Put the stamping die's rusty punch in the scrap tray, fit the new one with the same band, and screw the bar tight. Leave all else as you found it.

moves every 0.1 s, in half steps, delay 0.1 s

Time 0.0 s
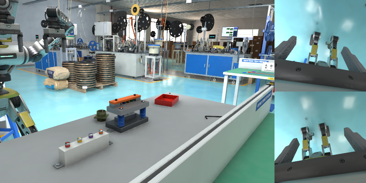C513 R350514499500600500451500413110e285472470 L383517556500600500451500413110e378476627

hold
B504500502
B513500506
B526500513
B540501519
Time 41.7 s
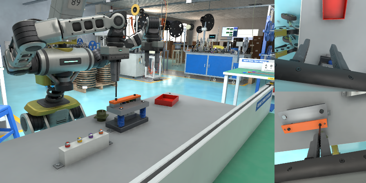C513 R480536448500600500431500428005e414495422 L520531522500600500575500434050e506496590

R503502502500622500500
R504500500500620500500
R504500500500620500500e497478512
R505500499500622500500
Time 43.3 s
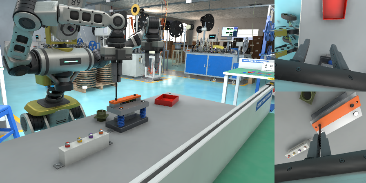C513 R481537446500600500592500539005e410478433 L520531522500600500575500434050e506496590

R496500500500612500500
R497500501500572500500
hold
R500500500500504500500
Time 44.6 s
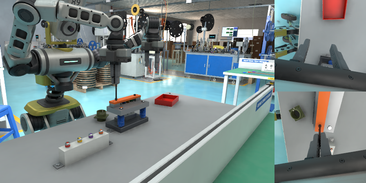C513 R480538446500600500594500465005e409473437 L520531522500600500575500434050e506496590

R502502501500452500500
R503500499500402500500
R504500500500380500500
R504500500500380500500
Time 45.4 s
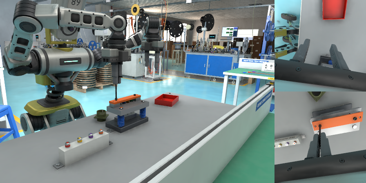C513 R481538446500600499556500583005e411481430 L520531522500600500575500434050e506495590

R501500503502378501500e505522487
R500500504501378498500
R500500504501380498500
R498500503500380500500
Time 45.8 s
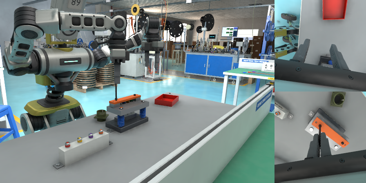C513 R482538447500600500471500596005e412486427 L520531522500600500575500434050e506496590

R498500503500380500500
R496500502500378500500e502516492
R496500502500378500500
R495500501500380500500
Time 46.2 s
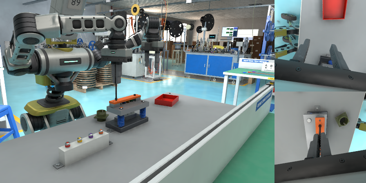C513 R481538448500600500407500538005e413490425 L520531522500600500575500434050e506496590

R496500500500380500500
R496500500500378500500e502514492
R497500498500378500500
R497500498500380500500
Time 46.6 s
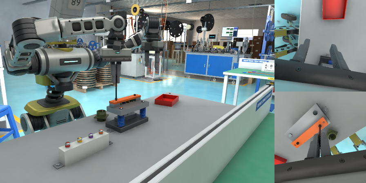C513 R480538448500600500412500452005e413494422 L520531522500600500575500434050e506496590

R498500496500380500500
R498500496500380500500
R498500496500378500500e500510496
R500500496500386500500
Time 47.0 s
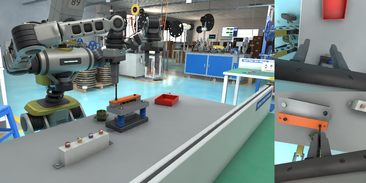C513 R479538447500600500481500402005e414498421 L520531522500600500575500434050e506496590

R501500498500428500500
hold
R500500500
R500500500500500500500
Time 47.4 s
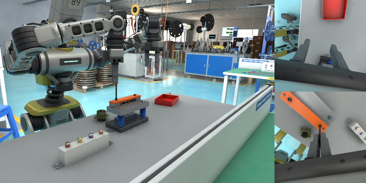C513 R480538447500600500523500403005e414500420 L520531522500600500575500434050e506496590

hold
R500498500
R500490500
R500484500500502500500
R500486500500516500500
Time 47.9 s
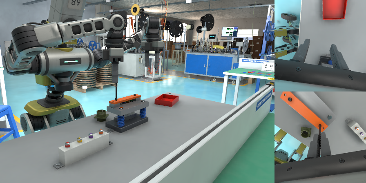C513 R480537447500600500523500403005e414499421 L520531522500600500575500434050e506496590

R500492500500536500500
R500496500499568502500
R500494500500594500500
R500492500500608500500
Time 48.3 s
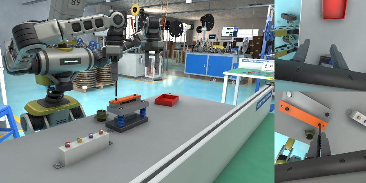C513 R480535447500600500487500401005e414498421 L520531522500600500575500434050e506496590

R498492499500614500500e494478506
R500494500500616500500e493476508
R502492501500616500500
R504494505500616500500
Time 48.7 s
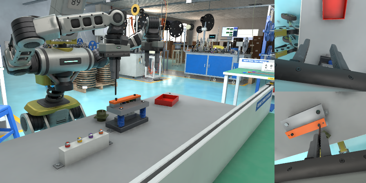C513 R479533447500600500418500443005e413493423 L520531522500600500575500434050e506496590

R507496509500616500500
R512498512500616500500
R514498515500616500500e507476523
R518498517500616500500e510474527
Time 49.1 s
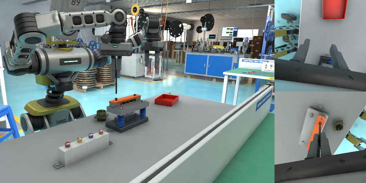C513 R481533448500600500401500513005e414490425 L520531522500600500575500434050e506496590

R517498519500616500500
R517498519500616500500
R515500518500616500500
R516500516498616499500
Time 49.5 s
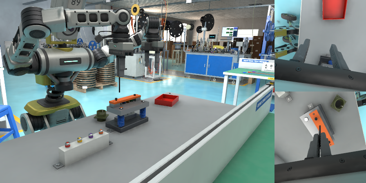C513 R485532452500600500454499589005e416485431 L520531522500600500575500434050e506495590

R516500516500616500500e511480532
R517498519500616500500
R517498519500616500500
R518498517500616500500
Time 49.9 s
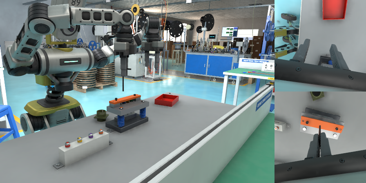C513 R488532456500600500536500593005e418481437 L520531522500600500575500434050e506496590

R518500517500616500500
R517500519500616500500
R515500518500616500500e512484539
R516498516500616500500
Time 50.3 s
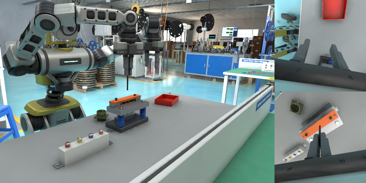C513 R492532460500600500594500534005e421479444 L520531522500600500575500434050e506496590

R515498518500616500500
R518498517500616500500e515500530
R518500517500614500500e517504526
R515500518500612500500e516502528
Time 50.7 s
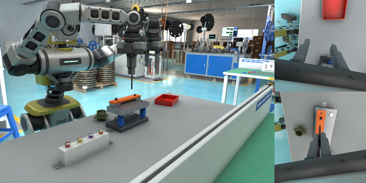C513 R496532464500600500588500452005e424477452 L520531522500600500575500434050e506496590

R514500515500606500500
R512498512500582500500
R508500510500554500500
R504500505500528500500
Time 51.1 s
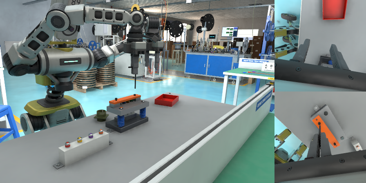C513 R498532467500600500539500408005e426478458 L520531522500600500575500434050e506496590

hold
hold
hold
R497518501
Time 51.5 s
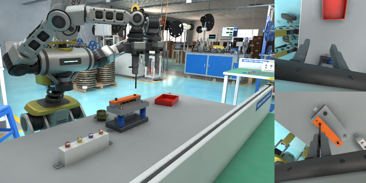C513 R499532467500600500531500405005e427478459 L520531522500600500575500434050e506496590

R496532500
R494530499
R497518498
R498508499
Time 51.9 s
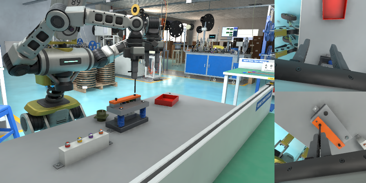C513 R498537467500600500531500405005e426478457 L520531522500600500575500434050e506496590

R500504500
hold
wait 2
R499502502
R499506502
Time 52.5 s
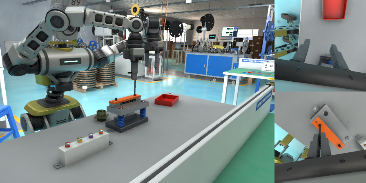C513 R498538467500600500531500405005e426478457 L520531522500600500575500434050e506496590

R500508500
R500508500
R500504500
hold
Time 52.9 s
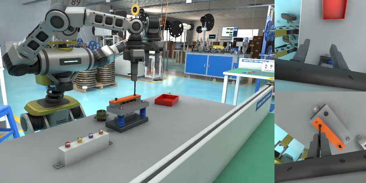C513 R498539467500600500531500405005e426478457 L520531522500600500575500434050e506496590

hold
R501502498500452500500
R502502497500402500500
R502502497502380501500
R504502498502378501500
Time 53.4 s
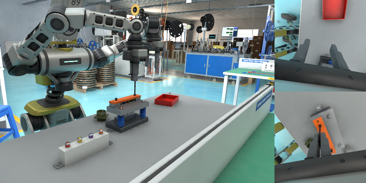C513 R498539467500600500569500428005e427479455 L520531522500600500575500434050e506496590

R503502499500378500500
R504502500500378500500
R504502500500378500500e506516490
R503502502500376500500
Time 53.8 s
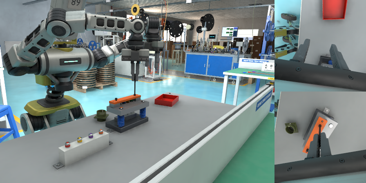C513 R499539466500600500600500508005e428484451 L520531522500600500575500434050e506496590

R503502502500376500500
R503502502502378501500
R502502504502378501500
R502502504500378500500
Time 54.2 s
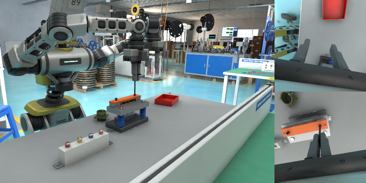C513 R500539467500600500556500583005e430487449 L520531522500600500575500434050e506496590

R500500504500378500500
R500500504502378501500
R498500503502378501500e503510495
R498500503502378501500
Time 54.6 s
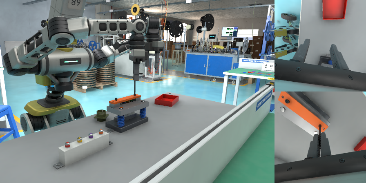C513 R500539468500600500471500596005e431491447 L520531522500600500575500434050e506496590

R496500502500378500500
R496500502500378500500
R496500502500380500500
R497500501500380500500
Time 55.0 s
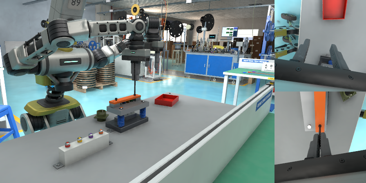C513 R499539468500600500407500538005e431493445 L520531522500600500575500434050e506496590

R496500500502378501500
R496500500502378501500
R496500500500380500500e500506493
R497500498500380500500
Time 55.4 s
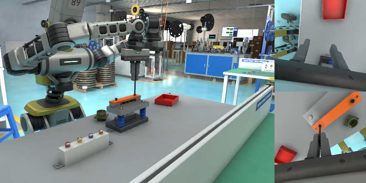C513 R498539468500600500412500452005e432496443 L520531522500600500575500434050e506496590

R498500496500378500500
R498500496502378501500
R498500496500380500500
R499500497500388500500
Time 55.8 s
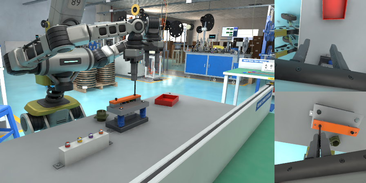C513 R498539468500600500482500402005e432498442 L520531522500600500575500434050e506496590

R499492497500428500500
R500484500500480500500
R499484502500542500500
R500494504500590500500
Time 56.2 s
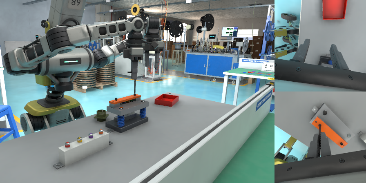C513 R498537467500600500519500402005e432498442 L520531522500600500575500434050e506496590

R502500504500612500500e498484508
R502502504500614500500
R502500504500616500500
R502500504500616500500
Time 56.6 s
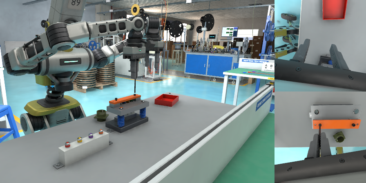C513 R498537468500600500443500418005e432496443 L520531522500600500575500434050e506496590

R503500502500616500500
R504502500500616500500
R504502500500616500500
R504500500500616500500
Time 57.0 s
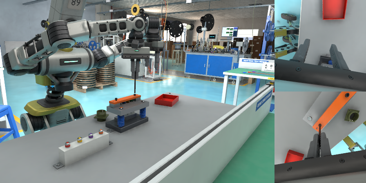C513 R499537468500600500401500489005e432494445 L520531522500600500575500434050e506496590

R503500499500616500500
R504500498500618500500e495484509
R502500497500618500500
R502500497500616500500
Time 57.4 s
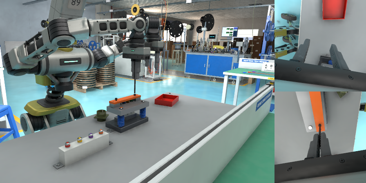C513 R499537468500600500427500568005e431492446 L520531522500600500575500434050e506496590

R502502497500616500500
R500500496500616500500
R500500496500616500500
R499500495500616500500
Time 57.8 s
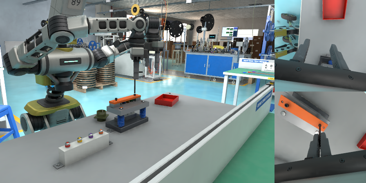C513 R500537467500600500503500600005e431490448 L520531522500600500575500434050e506496590

R498500496500616500500
R497500498500608500500e494482510
R498500499499570502500
R500500500
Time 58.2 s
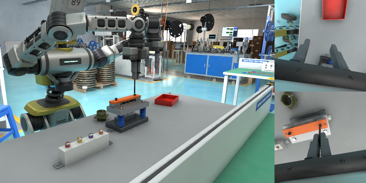C513 R499537467500600500573500568005e429487449 L520531522500600500575500434050e506496590

R500500500500504500500
hold
hold
R502502501500500500500
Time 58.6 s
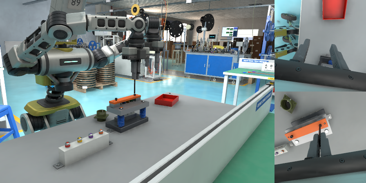C513 R499537467500600500577500564005e429486449 L520531522500600500575500434050e506496590

R503504499
R500508500
R500510500
hold
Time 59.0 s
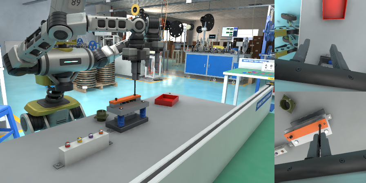C513 R499538467500600500577500564005e429486449 L520531522500600500575500434050e506496590

hold
hold
R502500501500454500500
R502500504500406500500
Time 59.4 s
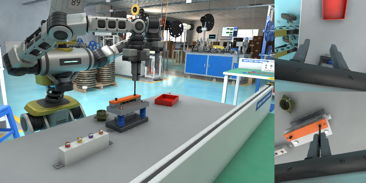C513 R499539467500600500575500567005e430487449 L520531522500600500575500434050e506496590

R502500504500386500500
R502500504501386498500
R501500503501384498500
R500500504501384498500
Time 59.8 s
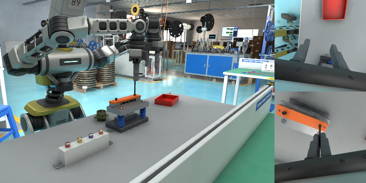C513 R500539467500600500502500600005e431490448 L520531522500600500575500434050e506496590

R500500504500384500500
R498500503500384500500e503506495
R498500503500386500500
R497500501502386501500
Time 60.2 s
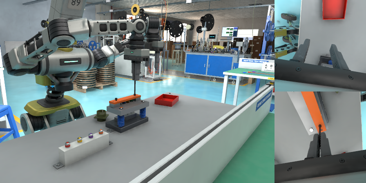C513 R499539468500600500426500567005e431492446 L520531522500600500575500434050e506496590

R497500501502384501500
R497500501501384498500
R496500500501384498500
R496500500500384500500
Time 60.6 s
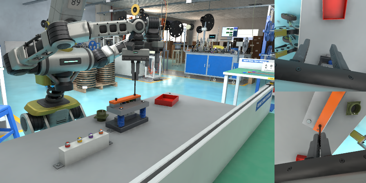C513 R499539468500600500400500500005e432494444 L520531522500600500575500434050e506496590

R497500498500384500500
R497500498500384500500
R499500497500386500500e499502497
R499500497500386500500
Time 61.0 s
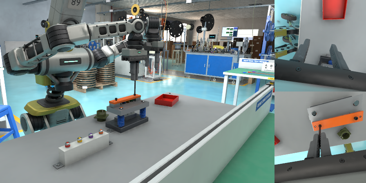C513 R498539468500600500442500418005e432497442 L520531522500600500575500434050e506496590

R500500496500384500500
R500498496500392500500
R501490498500432500500
R500484500500482500500
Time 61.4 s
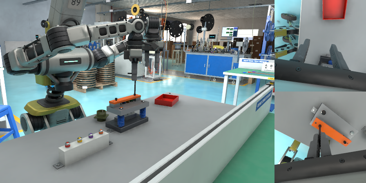C513 R498538467499600500516500401005e432498442 L520531522500600500575500434050e506496590

R501486503498544499500
R501496503500592500500
R500500504500616500500
R502500504500620500500
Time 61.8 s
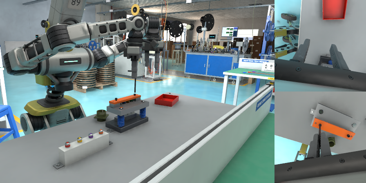C513 R498536468500600500477500403005e432497443 L520531522500600500575500434050e506496590

R502500504500620500500
R502500504500620500500
R503500502500622500500
R504502500500622500500e497484510
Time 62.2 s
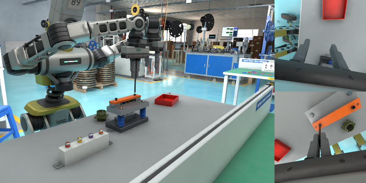C513 R498536468500600500410500456005e432495444 L520531522500600500575500434050e506496590

R504502500500620500500
R504500500500620500500
R504500498500620500500
R504500498500622500500
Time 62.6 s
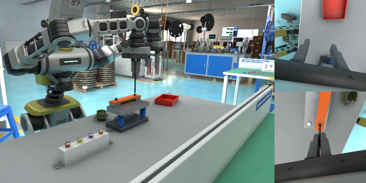C513 R499537469500600500409499542005e432493446 L520531522500600500575500434050e506496590

R502500497500622500500
R502500497500620500500
R500500496500620500500
R500500496499622502500
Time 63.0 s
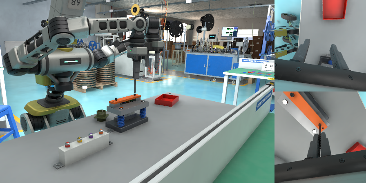C513 R500537468500600501475499597005e431491447 L520531522500600500575500434050e506496590

R500502496499622502500e495482513
R499502497500620500500
R498500496498620499500
R496500495500622500500
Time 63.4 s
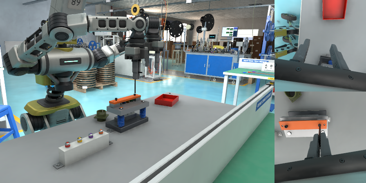C513 R500537467500600500559500581005e430487449 L520531522500600500575500434050e506496590

R497500498500622500500
R496500500500620500500
R495500501499620502500
R496500500500612500500
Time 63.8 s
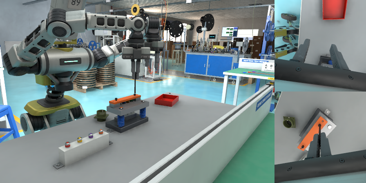C513 R499537466500600500599500516005e429484450 L520531522500600500575500434050e506496590

R497500501500572500500
R498500499500528500500
hold
hold
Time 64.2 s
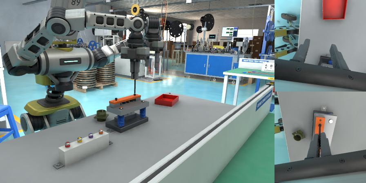C513 R498537466500600500593500462005e428482452 L520531522500600500575500434050e506496590

R500502500
hold
R500506500
R500510500
hold
